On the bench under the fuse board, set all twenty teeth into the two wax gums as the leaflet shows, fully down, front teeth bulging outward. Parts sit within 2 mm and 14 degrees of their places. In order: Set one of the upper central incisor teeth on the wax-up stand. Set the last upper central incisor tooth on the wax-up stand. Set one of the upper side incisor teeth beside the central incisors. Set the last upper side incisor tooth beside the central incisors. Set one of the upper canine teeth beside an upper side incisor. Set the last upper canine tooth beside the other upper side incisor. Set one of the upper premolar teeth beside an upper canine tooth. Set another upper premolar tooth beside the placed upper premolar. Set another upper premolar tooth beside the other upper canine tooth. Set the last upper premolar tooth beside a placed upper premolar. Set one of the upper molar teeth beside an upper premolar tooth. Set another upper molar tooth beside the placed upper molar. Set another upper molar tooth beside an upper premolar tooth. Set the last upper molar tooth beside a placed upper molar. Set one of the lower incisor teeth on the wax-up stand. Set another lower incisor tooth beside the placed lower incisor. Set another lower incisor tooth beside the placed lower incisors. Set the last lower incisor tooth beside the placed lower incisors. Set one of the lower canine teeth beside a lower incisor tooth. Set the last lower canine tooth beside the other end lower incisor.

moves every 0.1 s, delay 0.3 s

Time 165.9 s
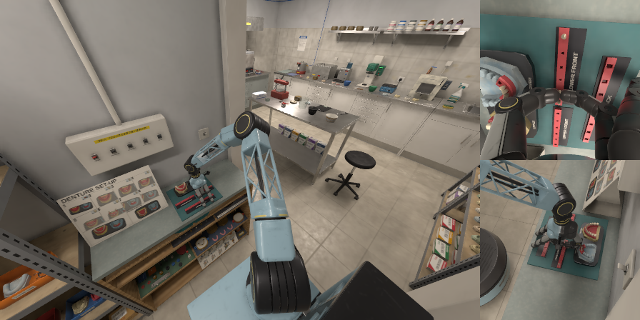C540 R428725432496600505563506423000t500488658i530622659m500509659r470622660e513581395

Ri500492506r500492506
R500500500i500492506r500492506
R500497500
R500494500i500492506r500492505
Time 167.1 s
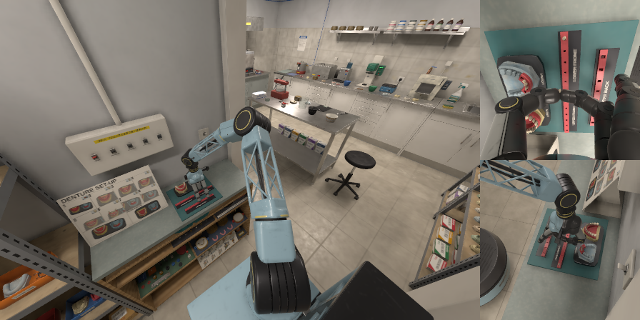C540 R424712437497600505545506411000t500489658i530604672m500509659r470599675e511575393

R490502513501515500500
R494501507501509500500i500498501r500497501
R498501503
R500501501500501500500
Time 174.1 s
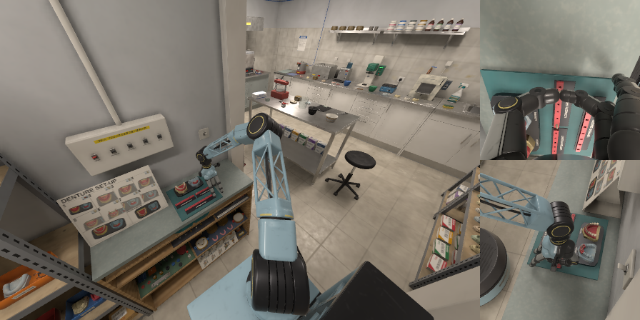C540 R445718446500600500567500426000t500488657i530600674m500509659r470602674e526583397

R460490506500470500500i500497501
R462495510500470500500
R471500511500473500500
R479502511500477500500
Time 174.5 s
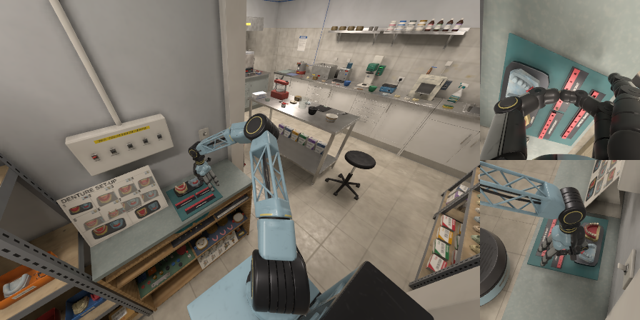C540 R431711447500600500591500458000t500488657i530596676m500509659r470602674e521587399

R488503509500484500500
R494502506500491501500
R498501503501496501500
hold
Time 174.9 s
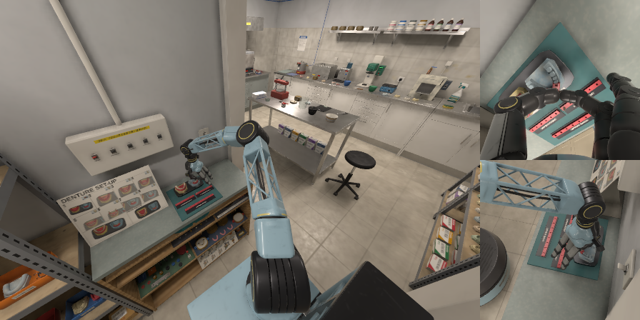C540 R422712452501600499600499492000t500488657i530594676m500509659r470602674e514595401

hold
hold
hold
hold
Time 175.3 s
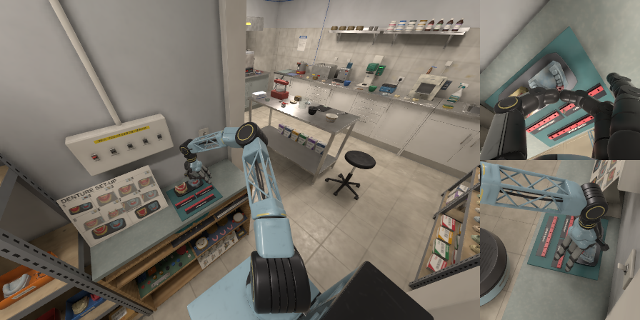C540 R421712453500600500600500495000t500488657i530594676m500509659r470602674e514596401

hold
R501503500
R501507500
R501508500
R500506500
R500504500
R500503500
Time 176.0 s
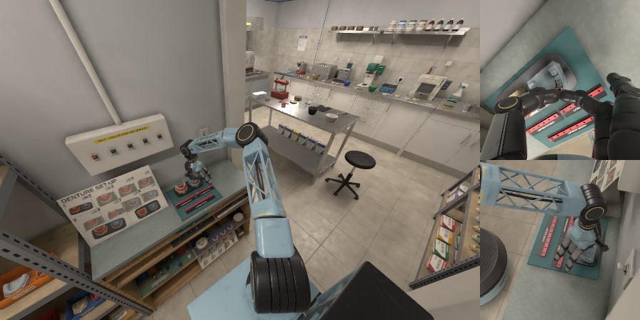C540 R421714453500600500600500495000t500488657i530594676m500509659r470602674e514597402

hold
hold
hold
hold
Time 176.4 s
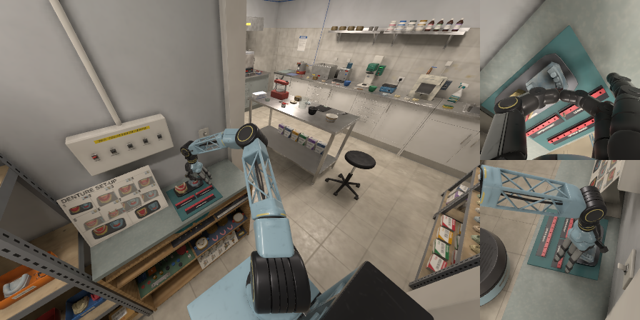C540 R421715453500600500600500495000t500488657i530594676m500509659r470602674e514598402

hold
R500501500
R501500500
hold
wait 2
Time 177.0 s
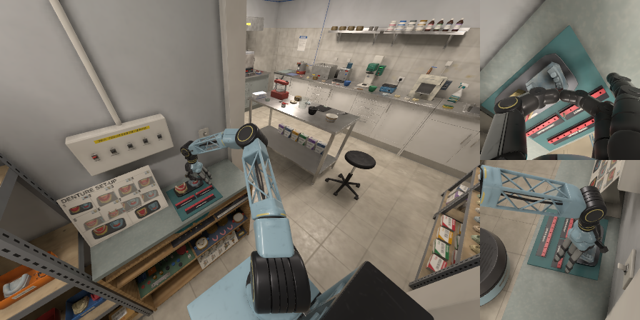C540 R422715453500600500600500495000t500488657i530594676m500509659r470602674e514597402

R500500499
hold
R499500499
R499500500
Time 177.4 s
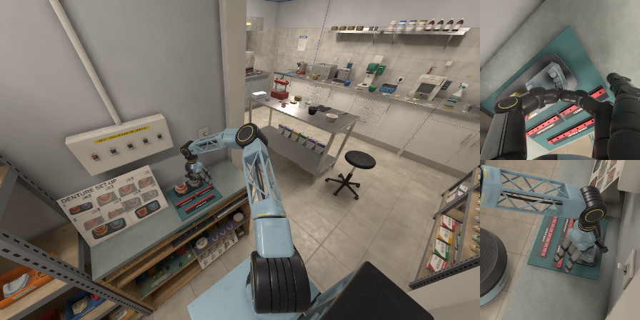C540 R422715453500600500600500495000t500488657i530594676m500509659r470602674e514597402

hold
R500500501
hold
R501500501
